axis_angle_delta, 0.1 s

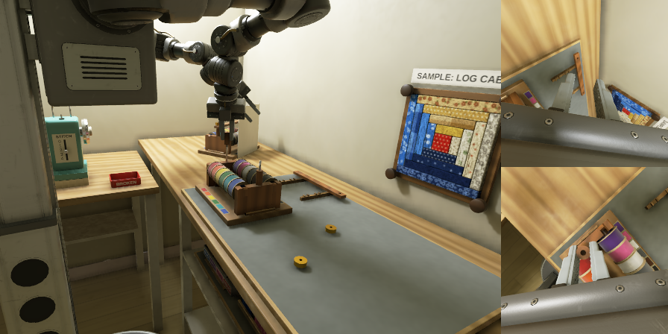R 417 85 995, 19 29 -94, 83 -56 0, 17. L 581 194 1036, 61 -36 -71, 62 -34 71, 30. Base. Camera -32 -771 1206, 51 80 -31, 85 -52 4

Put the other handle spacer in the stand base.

right position: 0.0 0.0 -0.6; gripper: 0.0
base: 0.0 0.0 0.0
